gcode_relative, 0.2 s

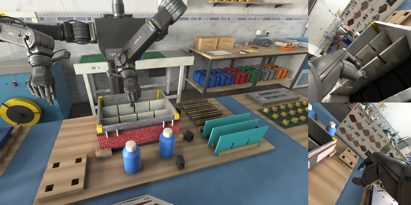R 493 -298 206, -1 0 -100, 100 -1 -1, 14, tips 13 21 105, 13 57 105, 5 36 62, -8 34 56, -18 33 50. L 459 -18 119, 9 6 -99, -99 -7 -9, 0, tips 14 -32 104, 15 -45 105, 5 -38 53, -8 -36 47, -17 -33 45. Base. Camera 1034 -86 482, -82 25 -52, 28 96 1

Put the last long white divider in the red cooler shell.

T1 G91 G1 X0.0 Y0.0 Z0.0 A0.0 B0.0 C0.0 S13.7
T2 G91 G1 X1.1 Y-0.2 Z-4.0 A-0.1 B-0.6 C0.1 S0.0
